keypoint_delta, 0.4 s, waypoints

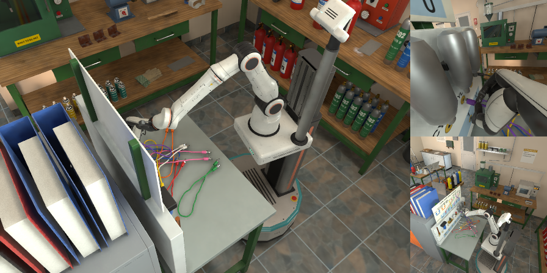R -369 1218 967, -54 75 -39, -58 0 81, 0, tips 23 54 155, 27 73 157, 10 64 89, -15 61 79, -31 59 72. Base. Camera 1409, 1 77 64, 100 -1 0

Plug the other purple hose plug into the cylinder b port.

R494500495498499499498499499t504523487i504479486m500500500r500501500l501499501 B500500500
